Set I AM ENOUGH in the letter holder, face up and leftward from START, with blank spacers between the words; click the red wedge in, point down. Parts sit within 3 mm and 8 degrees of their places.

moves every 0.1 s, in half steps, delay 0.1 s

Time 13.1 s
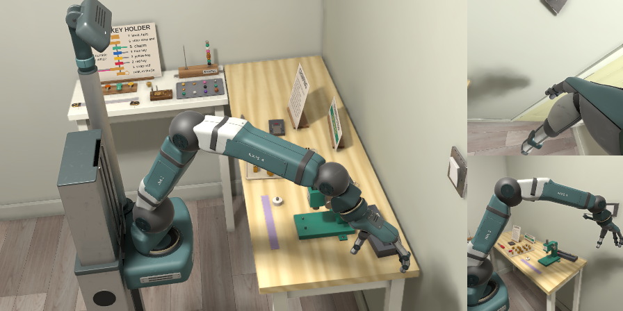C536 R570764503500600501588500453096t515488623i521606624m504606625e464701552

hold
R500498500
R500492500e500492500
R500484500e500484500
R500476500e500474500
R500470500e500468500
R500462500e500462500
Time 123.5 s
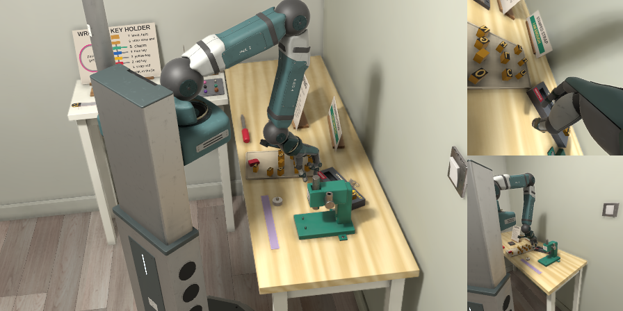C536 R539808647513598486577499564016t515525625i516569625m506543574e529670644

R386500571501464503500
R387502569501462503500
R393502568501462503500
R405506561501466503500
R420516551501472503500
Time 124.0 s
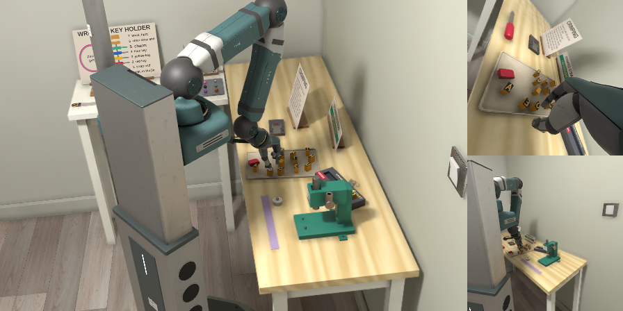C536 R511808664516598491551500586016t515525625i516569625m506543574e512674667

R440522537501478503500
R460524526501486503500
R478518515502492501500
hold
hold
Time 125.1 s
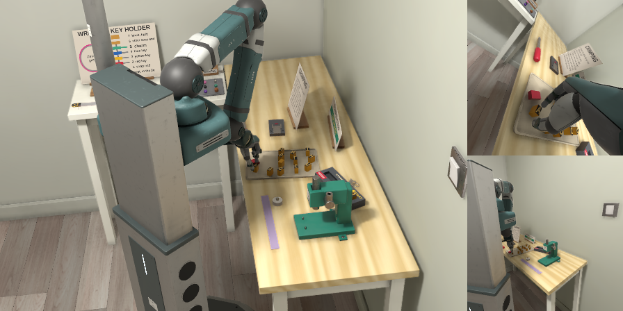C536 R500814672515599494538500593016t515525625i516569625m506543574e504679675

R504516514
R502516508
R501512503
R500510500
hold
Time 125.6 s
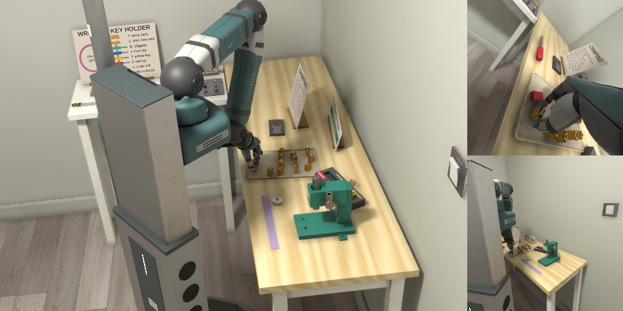C536 R501817674516599494536500593016t515525625i516569625m506543574e504682676

hold
hold
Rt500506500i500495500
hold
Rt500506500i500495500
Rt500506500i500495500
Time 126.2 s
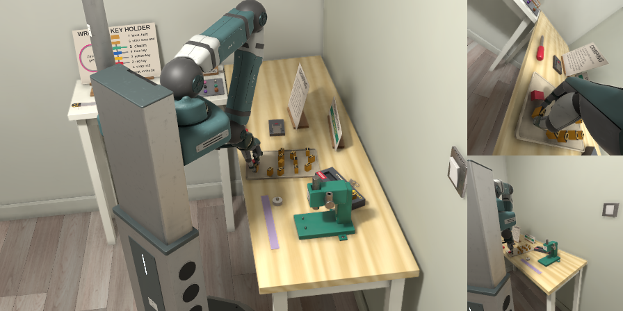C536 R501818674516599494536500593009t515530625i516565626m506543574e504683676

Rt500502499i500498499
Rt500504498i500495498m500500498
R500494500m500500497
R500480500t500506499i500495499
R501464498m500500497
R502452497
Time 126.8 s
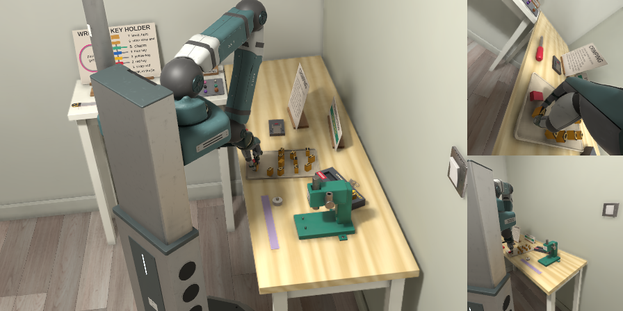C536 R501815674516599494536500593008t515531624i515563625m506544571e503679675

R511452493500504500500
R525466484500510500500m500500498
R548482472499520502500
R569492459499528502500
R592498447496536502500
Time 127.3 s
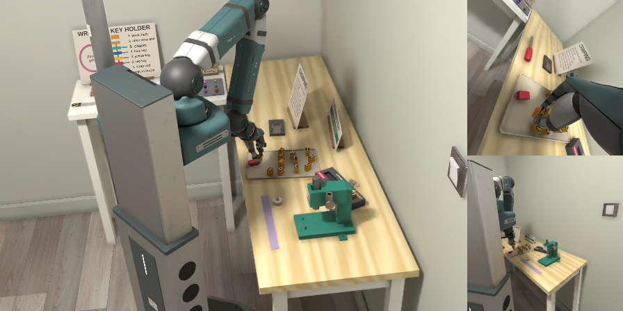C536 R508806670514599492546501589008t515531625i515564625m506544569e510670667

R608500435496540502500
R617498428496542502500
R620498426496540502500
R621498424496538502500
R622500422496536502500
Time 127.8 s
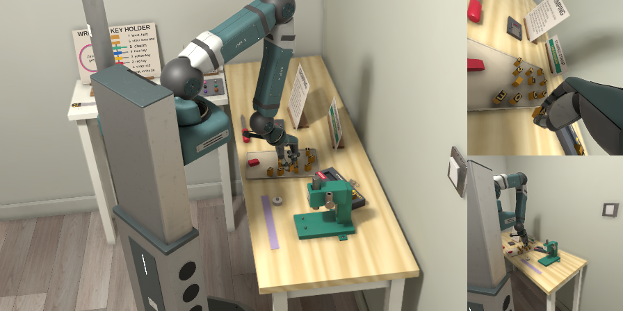C536 R535806653507599485574505567008t515531625i515564625m506544568e527665643

R621500424498532503500
R618498426498530503500
R605498433499524502500
R588498442499520502500
R564502456499514502500
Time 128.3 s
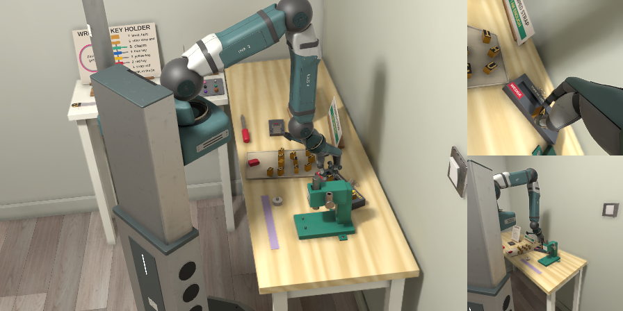C536 R564806635500599483589508545008t515531625i515564625m506544568e534664625

R542508471
R521514484498504499500
R508518493
R501516498
R500508500
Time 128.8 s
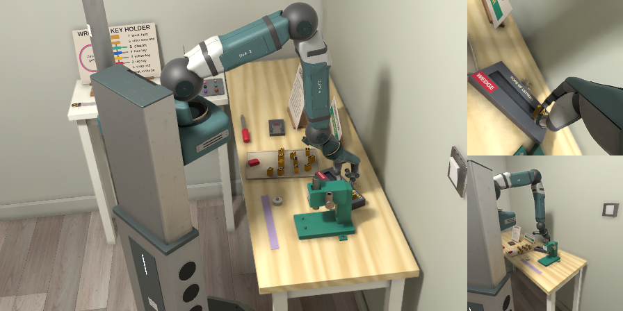C536 R572810630498598483591509540008t515531625i515564625m506544568e536668622

R500502500
hold
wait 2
R500502500
R501506498
R504508498
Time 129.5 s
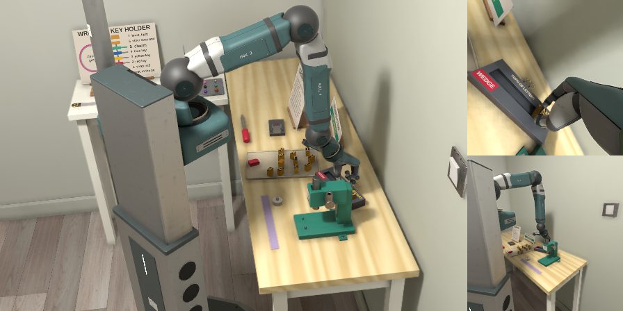C536 R572811630498598483591509540008t515531625i515564625m506544568e536669621

R504506500
R504506500
R503504502
R502504501500500496500
R498506499501500489500
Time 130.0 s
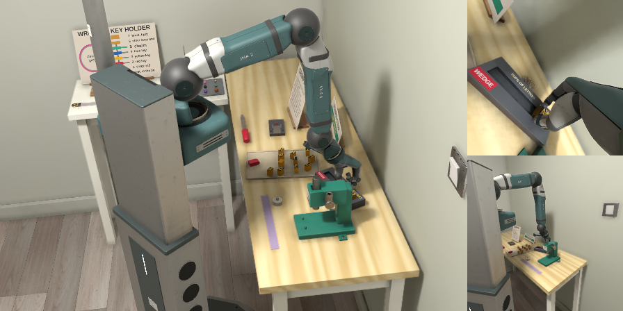C536 R573813630499598483591508540008t515531625i515564625m506544568e537670622

R496506495502500488500
R497506494501500489500
R498502495499500493500
R500500496500500496500
hold
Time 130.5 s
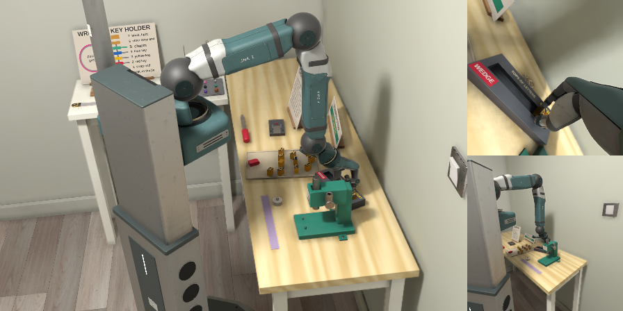C536 R573814629507598484591500540008t515531625i515564625m506544568e537673621

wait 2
Rt500503499i501497499
Rt500499500i500499500
Rt500498500i500502500
R500500500t500496500i500504500
Rt500494500i500506500m500500502
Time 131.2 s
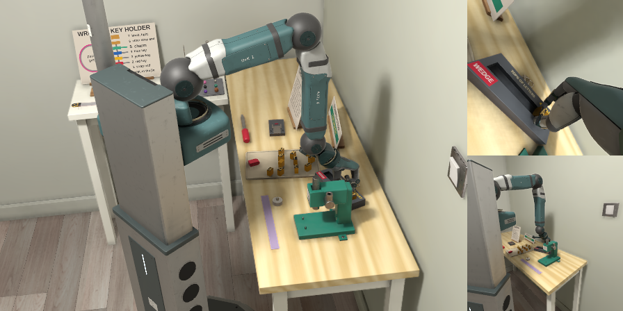C536 R573814629507598484591500540010t515529625i515565626m506544568e538673621

Rt500496500i500504500m500499503
Ri499501500m500499503
Rm500500502
R498494499i500499500m500500502
R498480499m500500502
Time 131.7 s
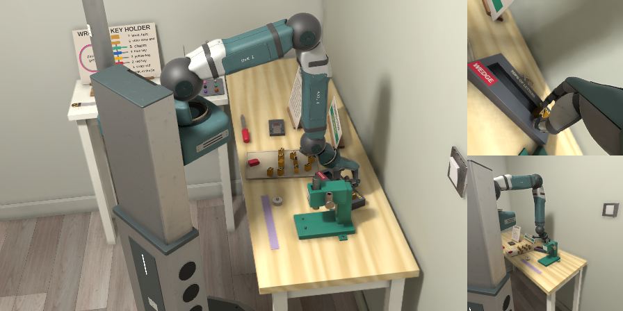C536 R573814629507598484591500540016t515525625i515569626m506543572e537673621

R495474509500498500500t500501500m500500502
R485476522500494500500m500501502
R470484545500488500500
R454492568502482501500
R440498590502476501500
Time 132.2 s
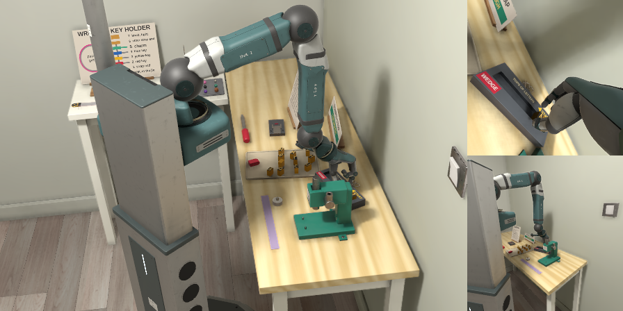C536 R568808635508598484589500546016t515526625i515569626m506544574e534668627

R429500605502472501500
R425500612502468501500
R423500615502468501500
R422500617502468501500
R421500616502466501500
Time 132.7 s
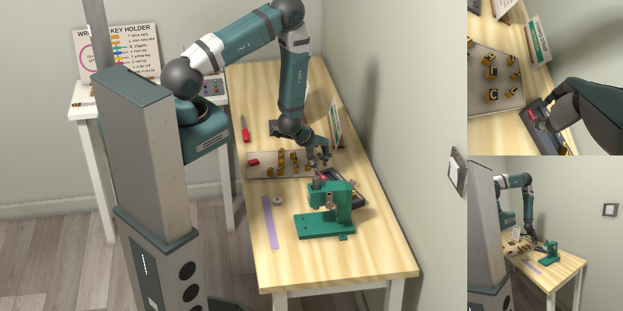C536 R550808662511599488574500568016t515526625i515569626m506544574e525667649

R425506607502468501500
R435514594502474501500
R449522574501480503500
R464524551501486503500
R479518529
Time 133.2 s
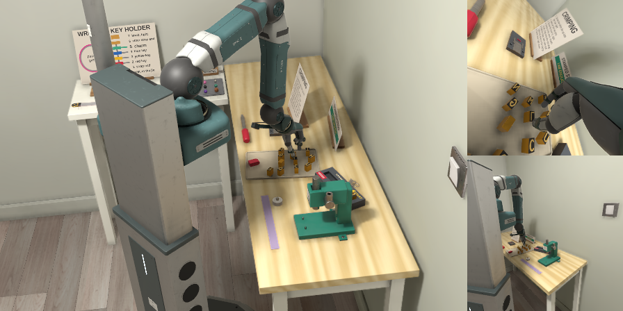C536 R535812685513599491555501583016t515526625i515569626m506544574e514671664

R490508513
R497502505
hold
hold
hold
R503506506
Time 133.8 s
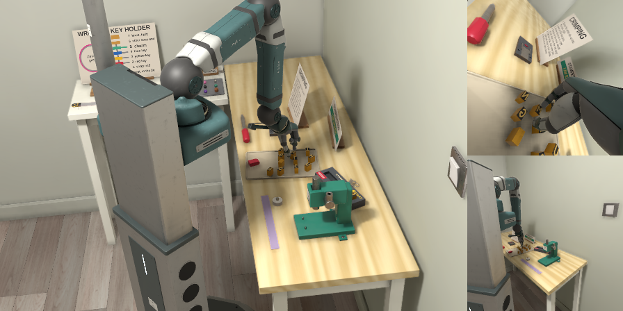C536 R533813688512599492554500584016t515526625i515569626m506544574e513672665

R509512512502502501500
R507514511
R503514506
R501512503
R500510500
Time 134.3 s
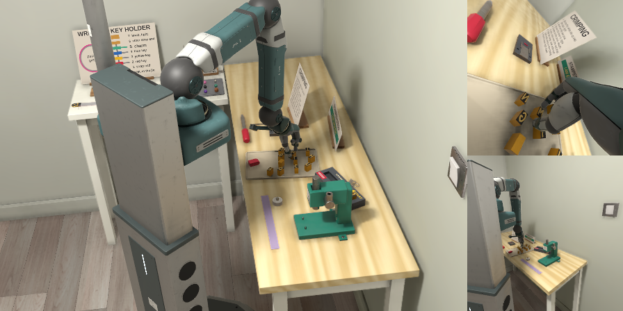C536 R534816690512599492555500584016t515526625i515569626m506544574e514676666

hold
R500502500
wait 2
Rt500507500i500494500
hold
Ri500494500
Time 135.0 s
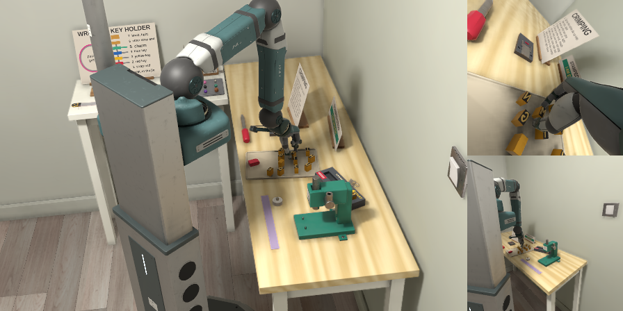C536 R534818690512599492555500584011t515529625i515566626m506544574e514677666

Rt500502499i500498499
Rt501505498i501495498m500500499
Rm500500497
R500494500
R500482500t500505499m500500497
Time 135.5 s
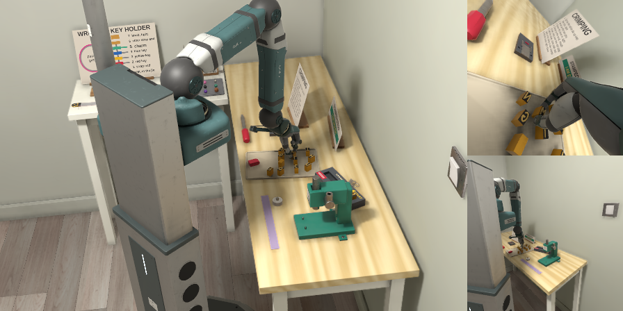C536 R534817690512599492555500584008t515531624i516564625m506544572e514676666

R501466498m500500497
R499454497
R506454490500504500500
R516464477499508502500
R531478453499514502500
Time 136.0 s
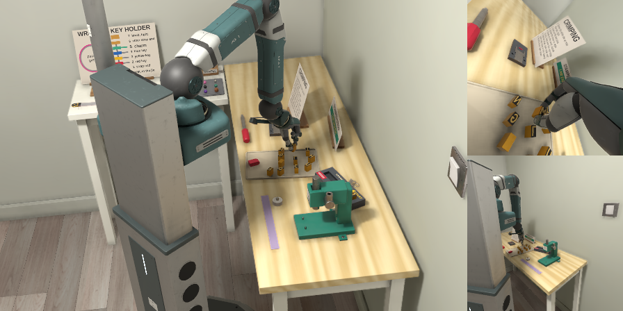C536 R535807688511599492557500582008t515531624i516564625m506544569e513667663

R546490432496520502500
R557498411496524502500
R568498401496528502500
R572498394496532502500
R572500389495532504500
